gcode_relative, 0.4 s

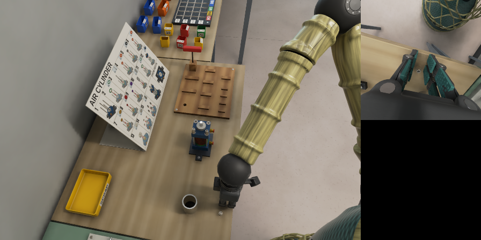R 468 -26 19, 0 0 -100, -33 94 0, 26. Base. Camera 403 276 921, 33 -46 -83, -86 -51 -7

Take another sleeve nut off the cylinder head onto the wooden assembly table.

G91 G1 X-0.3 Y0.2 Z49.1
